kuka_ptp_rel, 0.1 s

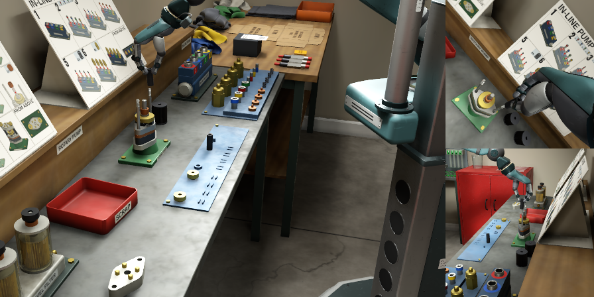R joints -70 47 62 33 0, 294 697 1029, 0 0 -100, 34 94 0, 7, tips 15 36 124, 21 57 125, 4 59 125. Torso joints 637. Base. Camera -1128 938 1472, 86 -28 -42, -29 -96 3

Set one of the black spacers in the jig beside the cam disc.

GRIP(0.0)
